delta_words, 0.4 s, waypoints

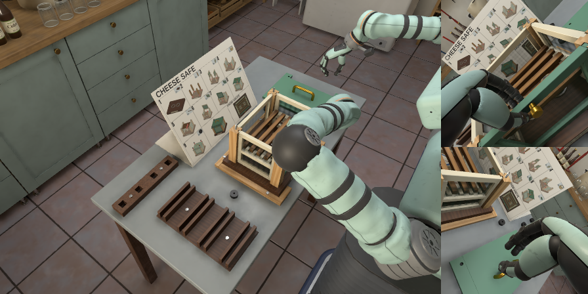R 394 698 952, 10 99 -3, -96 11 25, 18, tips 13 24 104, 20 54 106, 5 54 105. L 240 738 684, 0 100 5, 79 3 -61, 14, tips 13 -26 105, 20 -53 106, 5 -53 106. Base. Camera 917, 0 76 65, 100 0 0

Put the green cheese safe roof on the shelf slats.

R left 14 down 54 away 53 ccw 27 tipright 5 open 1t499500500m500500500 L left 15 up 45 near 19 cw 2 open 11t500507500i500494500m500494500 B500500500
